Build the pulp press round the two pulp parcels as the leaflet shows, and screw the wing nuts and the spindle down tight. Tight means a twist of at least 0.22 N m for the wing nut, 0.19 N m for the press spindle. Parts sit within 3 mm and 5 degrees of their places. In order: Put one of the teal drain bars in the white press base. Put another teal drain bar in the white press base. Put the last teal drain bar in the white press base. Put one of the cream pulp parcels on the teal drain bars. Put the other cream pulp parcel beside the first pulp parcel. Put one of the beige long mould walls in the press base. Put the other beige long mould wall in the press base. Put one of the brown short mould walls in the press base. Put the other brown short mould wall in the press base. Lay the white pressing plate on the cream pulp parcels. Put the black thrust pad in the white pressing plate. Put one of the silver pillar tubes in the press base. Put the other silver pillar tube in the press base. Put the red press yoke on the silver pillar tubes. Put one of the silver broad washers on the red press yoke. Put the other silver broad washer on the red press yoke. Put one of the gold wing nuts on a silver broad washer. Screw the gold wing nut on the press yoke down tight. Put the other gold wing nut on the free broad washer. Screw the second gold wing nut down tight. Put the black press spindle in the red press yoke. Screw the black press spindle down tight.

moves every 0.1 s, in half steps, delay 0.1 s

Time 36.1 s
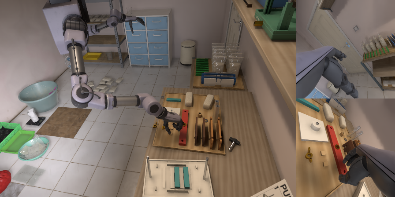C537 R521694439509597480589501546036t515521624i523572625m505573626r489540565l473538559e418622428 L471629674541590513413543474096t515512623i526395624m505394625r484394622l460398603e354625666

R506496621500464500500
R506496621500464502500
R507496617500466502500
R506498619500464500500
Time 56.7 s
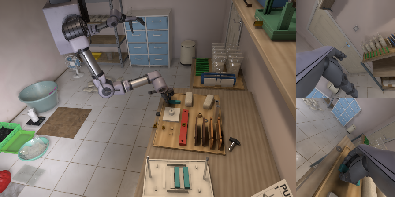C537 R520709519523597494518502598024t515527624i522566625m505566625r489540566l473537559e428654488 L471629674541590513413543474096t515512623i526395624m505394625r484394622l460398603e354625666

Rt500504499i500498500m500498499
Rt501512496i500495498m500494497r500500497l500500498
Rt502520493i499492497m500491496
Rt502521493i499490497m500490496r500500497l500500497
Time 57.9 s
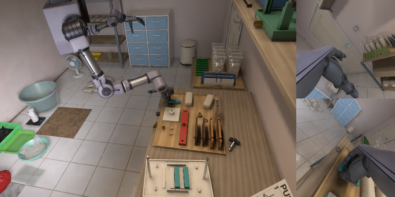C537 R520706519523597494518502598017t515531624i522563625m505563625r489540558l473537554e428654487 L471629674541590513413543474096t515512623i526395624m505394625r484394622l460398603e354625667

R499418484500506500500
R495436448500516500500t502514496i499493498r500501499l500501499
R491466409500528502500t502517495i499491498m500491497
R489490387500534502500t502519494i499490497m500490496r500501499l500501499
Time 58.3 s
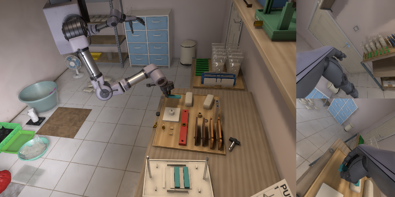C537 R519692512523597492527502596017t515531624i522563625m505563625r488542557l473539552e427653480 L471629674541590513413543474096t515512623i526395624m505394625r484394622l460398603e354625667

R490498383500536500500t501513496i499493498m500493497r500501499l500501499
R489500387502536498500
R489500387500536498500t501514496m500492497
R489500385500536500500t501513496m500493497
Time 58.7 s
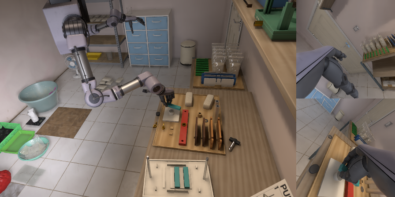C537 R517692487519597487551501586017t515531624i522563625m505563625r488543556l472540551e420646456 L471629674541590512413543474096t515512623i526395624m505394625r484394622l460398603e354625667

R490500383500538500500
R490500383500538500500
R490500381500538500500t501515496m500492497
R490502383498536500500t502517494i499492497m500491496
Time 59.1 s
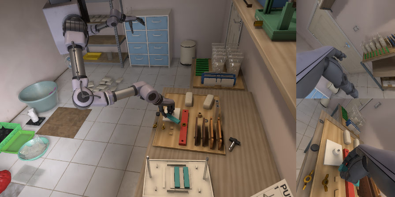C537 R515692462514597482573502569017t515531624i522563625m505563625r488543556l472540551e415631435 L471629674541590512413543474096t515512623i526395624m505394625r484394622l460398603e354625667

R489500387498536500500t501514496i500493498m500493497
R489500387500536500500t501515496m500492497
R489500385500536500500t502517494i499492497m500491496
R490502383498536500500t501513496i500493498m500493497
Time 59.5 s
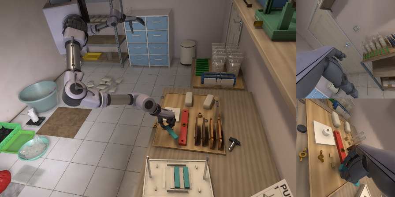C537 R513692437509597479588502547017t515531624i522563625m505563625r488543556l472540551e415614421 L471629674541590512413543474096t515512623i526395624m505394625r484394622l460398603e354625667

R491502385498536500500t502514496m500492497
R491502387500538500500t502517495i499492498
R490500383500538500500t501515496
R490500381498538500500t501513496i500493498m500493497
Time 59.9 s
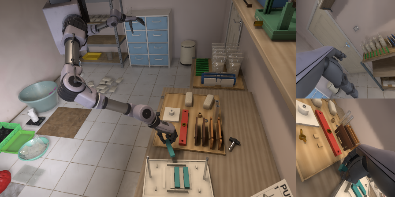C537 R511692412503597478598502521017t515531624i522563625m505563625r488543556l472540551e416603416 L471629674541590513413543474096t515512623i526395624m505394625r484394622l460398603e354625667

R491502385498536500500t501514496i499492498m500492497
R491518399498532500500t502517494i499491497m500491496
R492534417498526500500t502519494i499490497m500490496
R496544455498516500500t502520493m500489495
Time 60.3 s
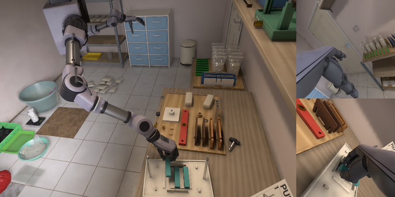C537 R509694389497597477600502497017t515531624i522563625m505563625r488543556l472540551e418603417 L471629674541590513413543474096t515512623i526395624m505394625r484394622l460398603e354625667

R499540484
R500528498
Rt502516495i499491497m500491496
R502504502500500500500t501513496i500493498m500493497
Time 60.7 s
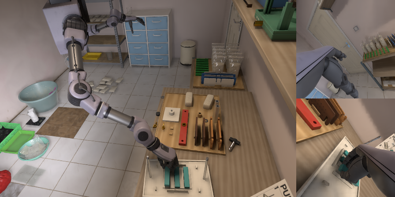C537 R509701385496597477600502492017t515531624i522563625m505563625r488543556l472540551e419615423 L471629674541590513413543474096t515512623i526395624m505394625r484394622l460398603e354625666

hold
hold
hold
hold
R500506500494500499500
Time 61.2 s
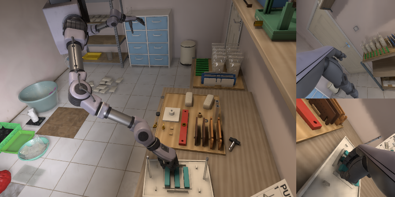C537 R509701385496597477600502492017t515531624i522563625m505563625r488543556l472540551e419615423 L471629674541590513413543474096t515512623i526395624m505394625r484394622l460398603e354625667

R502512502488498498500
R501518504
R500518502t501510497i500495498m500495498
R500512498t500503499i500498499m500498499
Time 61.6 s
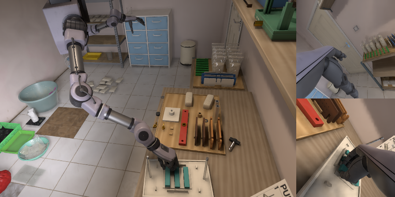C537 R509704385497596472600501493017t515531624i522563625m505563625r488543556l472540551e419619425 L471629674541590513413543474096t515512623i526395624m505394625r484394622l460398603e354625666

Rt500499500i500501500m500501500
R498504500
Ri500503501m500502500
Rt500501500m500502500
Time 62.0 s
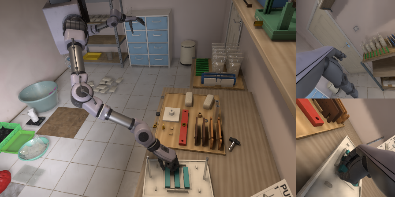C537 R510704385498596472600500493020t514528624i522562624m505564625r488543556l472540551e419620426 L471629674541590513413543474096t515512623i526395624m505394625r484394622l460398603e354625666

Rt500498500i501506501m500504500
Rt500497499i501508501m500504500
Rt500497499i501510501
Rt500499499i501510501
Ri501509501
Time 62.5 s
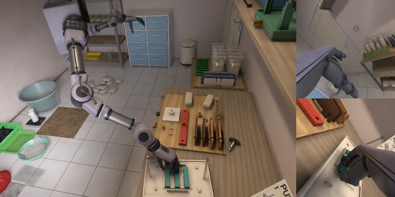C537 R510704385498596472600500493027t514525623i522566624m505568625r488543556l472540551e419620426 L471629674541590513413543474096t515512623i526395624m505394625r484394622l460398603e354625666

Rt500501500
Rt500500501i501507502
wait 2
R500484502i501507502
R501464508500502500500t500498500i501510502m500503500r500499502l500499502
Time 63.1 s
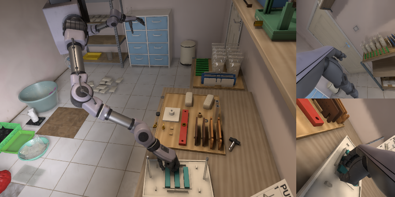C537 R509704385498596472600500493029t514525624i522569625m505568625r488543556l472540551e419620426 L471629674541590513413543474096t515512623i526395624m505394625r484394622l460398603e354625666

R513456533502502500500t501495500i501511500m500506500r500498506l500499504
R523464565504502501500t501491500m500509500r500498507l500499505
R533472591506502499500t501489500m500511500r500498507l500499505
R537476606506504499500t500489500i500504499m500510500r500499505l500499504
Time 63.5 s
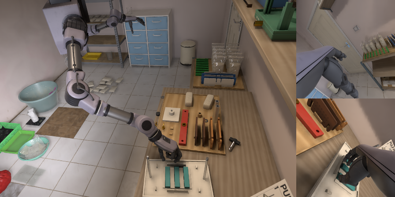C537 R513696395498596474600500491045t515519624i524581626m505575625r489541562l473539555e417614422 L471629674541590513413543474096t515512623i526395624m505394625r484394622l460398603e354625667

R540478608508504499500i500502500l500499503
R542478609508504499500l500499502
R542478613508504499500
R540478612506504499500l500500501
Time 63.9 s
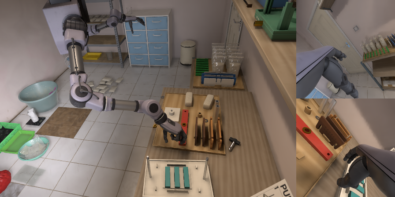C537 R521691418497598479599500488059t515510624i524584626m505583625r489540566l473537559e418620426 L471629674541590513413543474096t515512623i526395624m505394625r484394622l460398603e354625666

R540480610506502499500
R542482611508502499500
R542484611508504499500
R542488611506504499500
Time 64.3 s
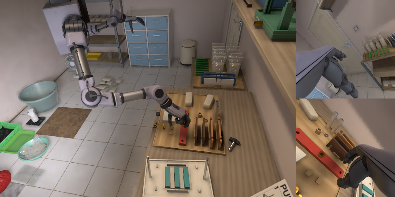C537 R529687442498599484599500486059t515510624i524584626m505584625r489540566l473538560e424634440 L471629674541590513413543474096t515512623i526395624m505394625r484394622l460398603e354625666

R542494613506504499500
R542500613506504499500
R540502610507504497500
R542504613507504497500
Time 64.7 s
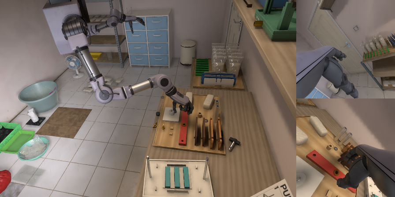C537 R537686466498599489598500483059t515510624i524584626m505584625r489540566l473538560e432646463 L471629674541590513413543474096t515512623i526395624m505394625r484394622l460398603e354625666

R540508612508504499500
R542508613508502499500
R542508611507502497500
R540508610507504497500
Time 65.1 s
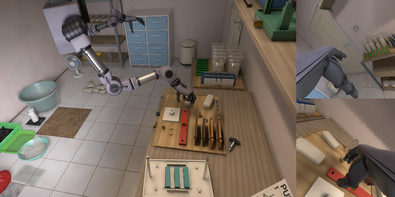C537 R546687490499600495598500480059t515510624i524584626m505584625r489540566l473538560e441649486 L471629674541590513413543474096t515512623i526395624m505394625r484394622l460398603e354625666

R537508604506504499500
R535506593506504499500
R525504569
R516504547502502498500
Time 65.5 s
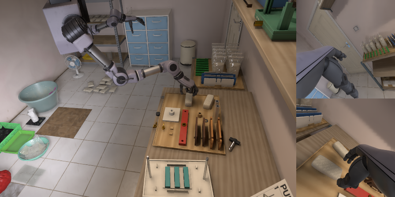C537 R553688511499600499597500477059t515510624i524584626m505584625r489540566l473538560e448646505 L471629674541590513414543474096t515512623i526395624m505394625r484394622l460398603e354625666

R507504521502500498500
R505500509
hold
hold
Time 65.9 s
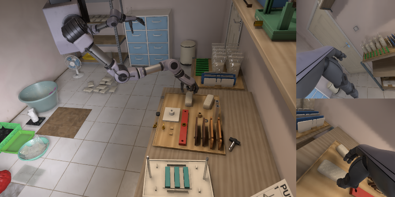C537 R555689516500600500597500477059t515510624i524584626m505584625r489540566l473538560e450644509 L471629674541590513413543474096t515512623i526395624m505394625r484394622l460398603e354625666

hold
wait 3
R502516502
R503532507
R505546509
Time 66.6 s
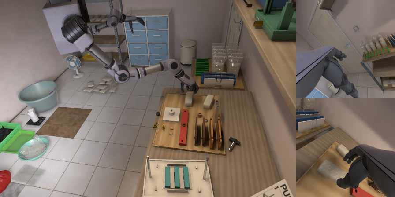C537 R555690516500600500597500477059t515510624i524584626m505584625r489540566l473538560e450644509 L471629674541590513413543474096t515512623i526395624m505394625r484394622l460398603e354625667

R507552509500498500500
R505548507
R503538505
R500530502
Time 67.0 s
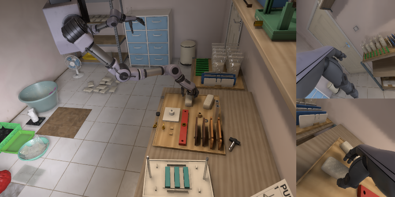C537 R556700518500600500598500478059t515510624i524584626m505584625r489540566l473538560e452642511 L471629674541590513413543474096t515512623i526395624m505394625r484394622l460398603e354625666

R500524502
R500514500
hold
hold
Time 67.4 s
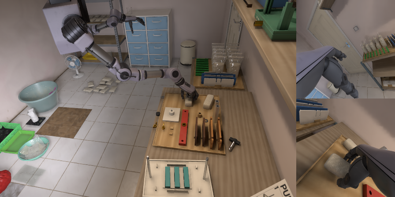C537 R556705518500600500598500478059t515510624i524584626m505584625r489540566l473538560e453642511 L471629674541590513413543474096t515512623i526395624m505394625r484394622l460398603e354625666

R500500500t500502500i500499500m500498500
Rt500506500i500496500m500495500
R500502500t500509500i499492500m500492500
Rt500505500i499494500m500495500
Rt500504500i500495500m500495500
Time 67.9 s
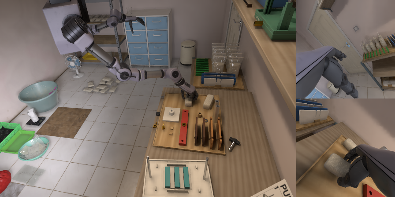C537 R556705518500600500598500478050t515514624i523580626m505579625r489540566l473538560e453642511 L471629674541590513413543474096t515512623i526395624m505394625r484394622l460398603e354625667

Rt500503500i500499500m500501500
Rm500501500
Rt500505499i500496499m500497499
Rt501515497i499490498m500491498r500500498l500500498
Rt502525494i499485497m500486497r500500497
Rt502527493i499484497m500487496l500500497
R500496500t503528493i499484497m500486496r500500497
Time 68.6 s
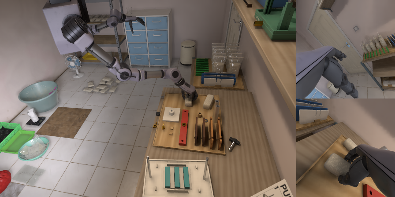C537 R556706518500600500598500478042t515519624i523576625m505576625r489540564l473538558e453642511 L471629674541590513413543474096t515512623i526395624m505394625r484394622l460398603e354625667

R500484500r500500497l500500498
R502468500l500500498
R502452500t503529492r500500497l500500498
R500444500
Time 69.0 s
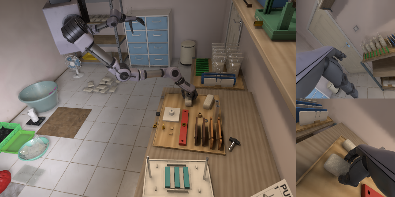C537 R556702518500600500598500478041t514518624i523574625m505575625r489540560l473538556e453642511 L471629674541590513413543474096t515512623i526395624m505394625r484394622l460398603e354625667

R500452500r500501497l500501498
R500466500
R502482500
Rr500501499l500501498
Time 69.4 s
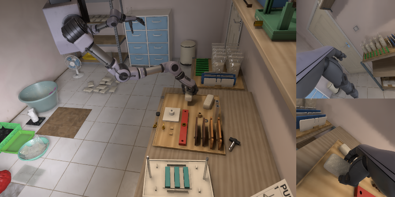C537 R556693518500600500598500478041t514519624i523575625m505575625r488541557l473538553e451643511 L471629674541590513413543474096t515512623i526395624m505394625r484394622l460398603e354625667

hold
R500498500
Rr500501499l500501499 B501500500
B508500495
B522500488
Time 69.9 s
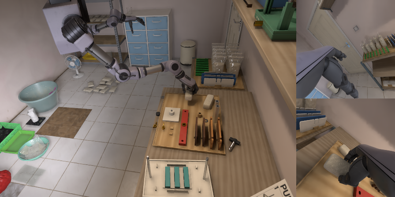C537 R556692518500600500598500478041t514519624i523575625m505575625r488542556l472539551e452643511 L471629674541590513413543474096t515512623i526395624m505394625r484394622l460398603e354625667

B537500479
B549500472
B556501468
B559501468
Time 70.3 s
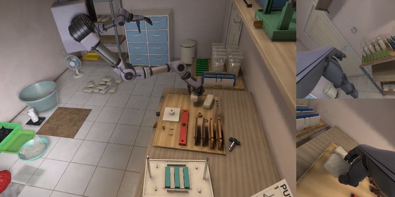C537 R567692512500600500596500473041t514519624i523575625m505575625r488543556l472540551e463643511 L491629673541590511412543478096t515512623i526395624m505394625r484394622l460398603e374625672

B555500470
B548500473
B536500479
B521500488
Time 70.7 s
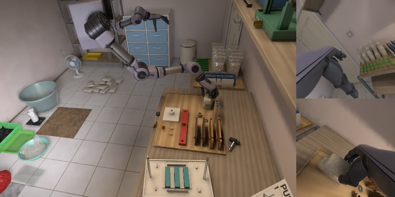C537 R587692503500600500593500464041t514519624i523575625m505575625r488543556l472540551e482643510 L525629669542590507411543486096t515512623i526395624m505394625r484394622l460398603e407625678

hold
hold
hold
hold
